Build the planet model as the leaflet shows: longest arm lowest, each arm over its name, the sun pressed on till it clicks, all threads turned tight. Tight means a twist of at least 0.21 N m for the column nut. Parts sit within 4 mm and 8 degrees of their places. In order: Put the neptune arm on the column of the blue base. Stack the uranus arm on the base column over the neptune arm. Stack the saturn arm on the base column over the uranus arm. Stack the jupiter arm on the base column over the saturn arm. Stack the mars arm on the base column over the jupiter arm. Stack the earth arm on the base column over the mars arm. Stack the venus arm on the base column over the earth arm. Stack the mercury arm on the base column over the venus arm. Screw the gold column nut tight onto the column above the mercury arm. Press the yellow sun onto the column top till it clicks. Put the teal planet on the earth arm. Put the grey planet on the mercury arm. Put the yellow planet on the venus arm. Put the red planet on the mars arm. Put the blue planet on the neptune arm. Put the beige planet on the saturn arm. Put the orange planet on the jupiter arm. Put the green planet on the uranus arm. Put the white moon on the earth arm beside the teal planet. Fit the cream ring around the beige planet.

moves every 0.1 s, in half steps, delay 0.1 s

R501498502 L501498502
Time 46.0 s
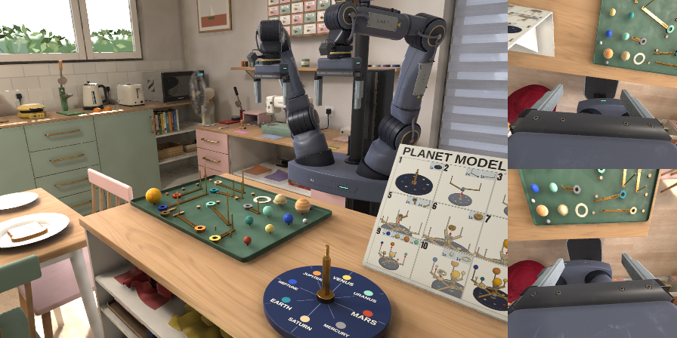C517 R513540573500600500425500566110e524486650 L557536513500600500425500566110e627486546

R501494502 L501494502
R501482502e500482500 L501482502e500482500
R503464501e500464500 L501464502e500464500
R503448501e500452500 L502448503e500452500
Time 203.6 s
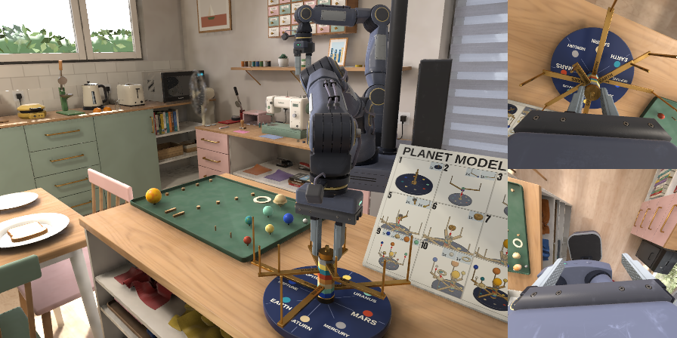C517 R551520659500600500546500589110e628467668 L532591406500600500422500563030e542515482

L501496502500560500500
L501496502500540500500
L501496502500528500500
L501496502498526501500
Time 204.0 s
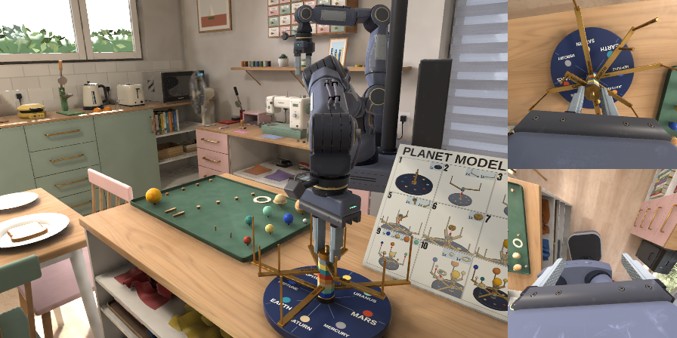C517 R551520659500600500546500589110e628467668 L532591406500600500448500585030e543514482

L501496502498526501500
L501496502500528500500
L501496502500546500500
L501496502500562500500
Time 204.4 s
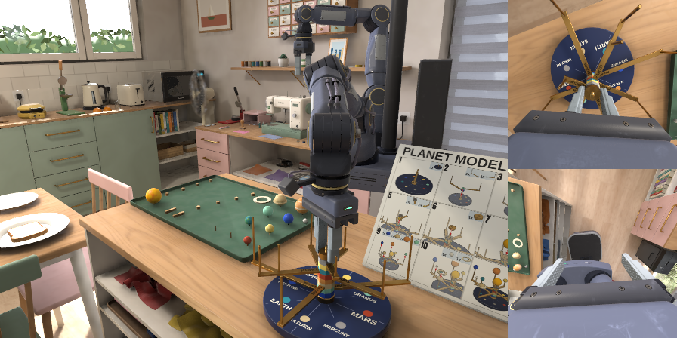C517 R551520659500600500546500589110e628467668 L532591406500600500468500595029e543514482

L501496502500552500500
L501496502500530500500
L501496502500514500500
L501496502501512502500
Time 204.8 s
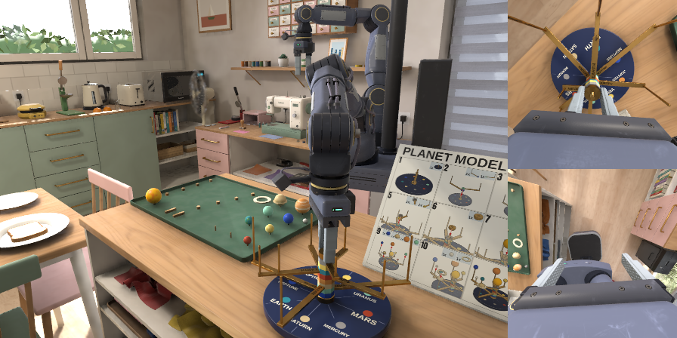C517 R551520659500600500546500589110e628467668 L532591406500600500495500600029e544513482

L501496502501512502500
L501496502500514500500
L501496502500520500500
L501496502500528500500
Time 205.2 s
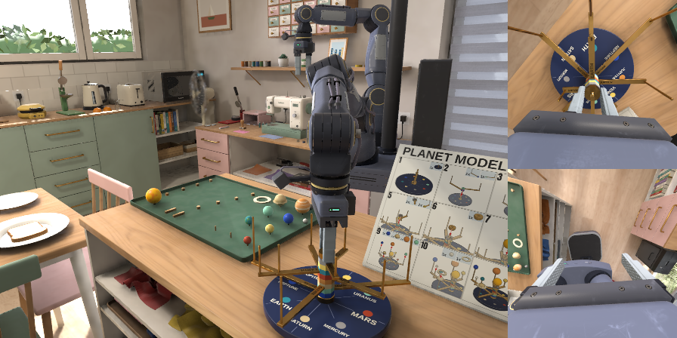C517 R551520659500600500546500589110e628467668 L532591406500600500505500600028e545514481

L501496502498526501500
L503496501498520501500
L503496501500514500500
L503496501500512500500
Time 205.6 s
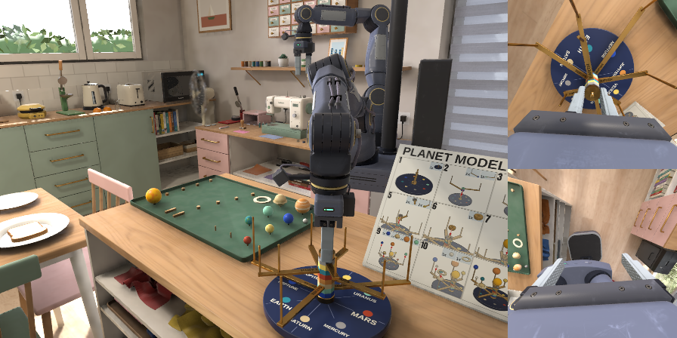C517 R551520659500600500546500589110e628467668 L532591406500600500520500598028e545513481

L501496502500512500500
L501498502500498500500
hold
hold
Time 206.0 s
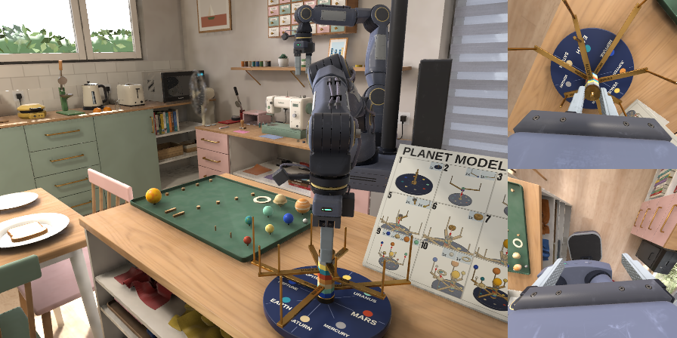C517 R551520659500600500546500589110e628467668 L532591406500600500522500598028e545513481

hold
hold
L501498502500514500500
L501498502500528500500
L503498501500538500500
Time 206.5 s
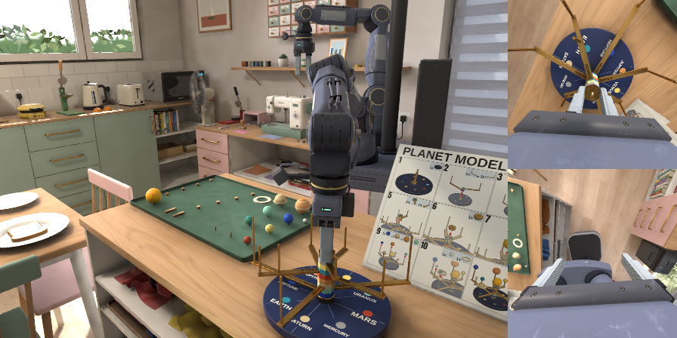C517 R551520659500600500546500589110e628467668 L532591406500600500530500596028e546513481

L503498501500538500500
L503498501500526500500
hold
hold
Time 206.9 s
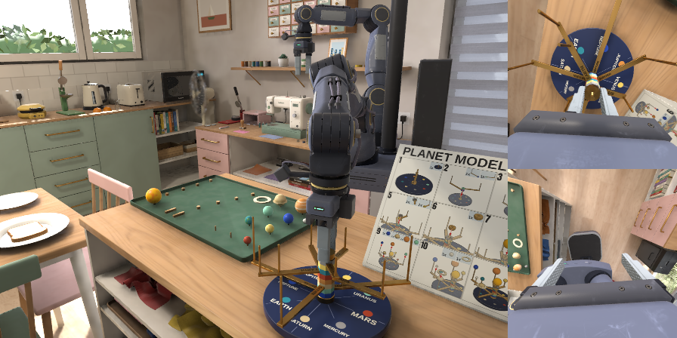C517 R551520659500600500546500589110e628467668 L532591406500600501545499589028e546513481

L501498502500502500513
hold
hold
hold
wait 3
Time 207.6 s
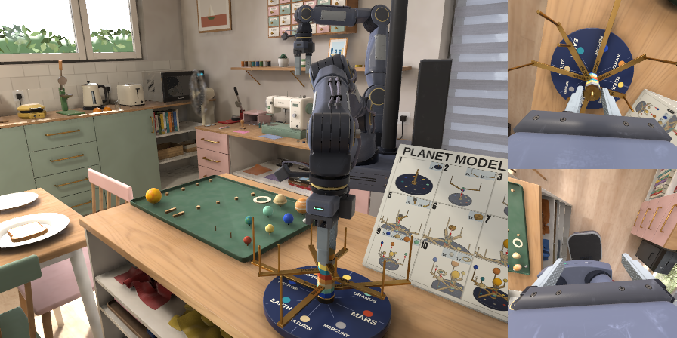C517 R551520659500600500546500589110e628467668 L532591406500600500546499589041e546513481

hold
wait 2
L501468502
L501438504
L491418516498498501500
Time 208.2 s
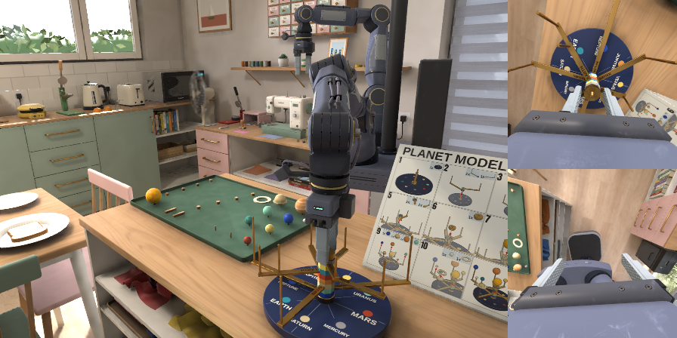C517 R551520659500600500546500589110e628467668 L532587406500600501546499589041e547511482

L480424531501496502500
L458444552502494503500
L443474569502492503500
L426498588502492503500
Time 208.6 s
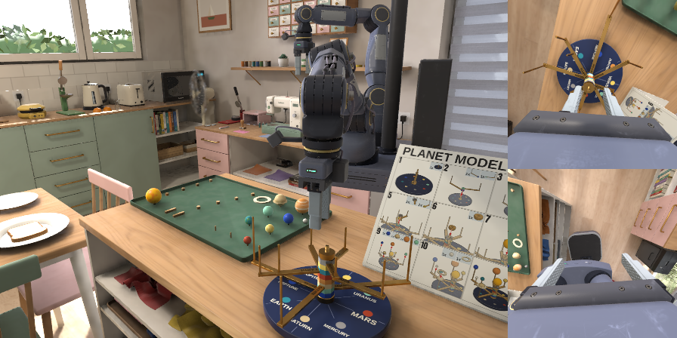C517 R551520659500600500546500589110e628467668 L526574414499600501543500590041e544500490

L419512595502490503500
L417518599502488503500
L417520599501488504525
L416520602502490506500
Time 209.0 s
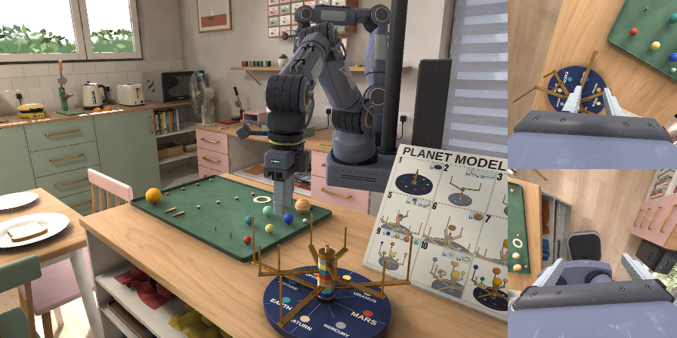C517 R551520659500600500546500589110e628467668 L509577432496600502536500593041e539491501

L417518599503490505500
L417518599502488503500
L417520599501488504500
L419518598502490506500
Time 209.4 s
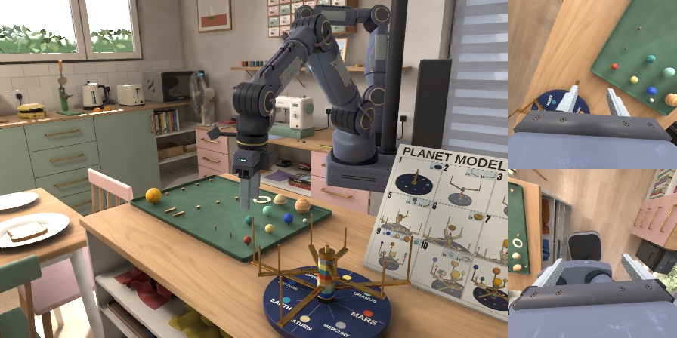C517 R550520659500600500546500589110e628467668 L491581453493600502529500596066e536487509

L418518600502490506500
L416520602502490503500
L415520600501488504500
L417520599502488506500
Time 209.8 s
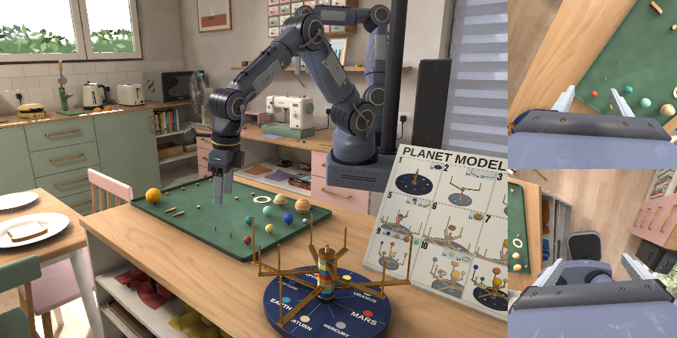C517 R551520659500600500546500589110e628467668 L474586473490599502522500598066e530487516

L419518598502488506500e458514542
L419518598502490506500
L419518598501490504500
L419518595501490504500
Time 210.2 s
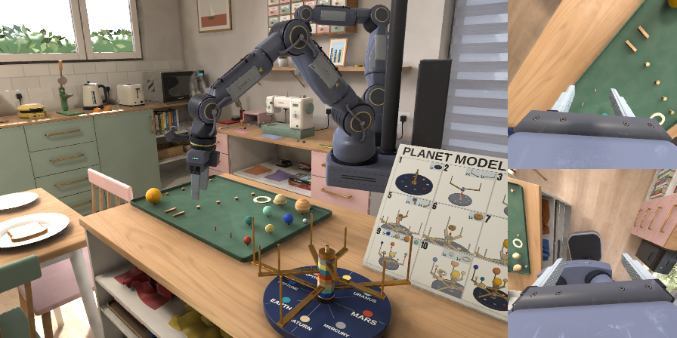C517 R550520659500600500546500589110e628467668 L456590493486599502514500599066e521490525

L416520597501488504500
L415520600502488506500
L416520602500488507500
L419518598499490506500
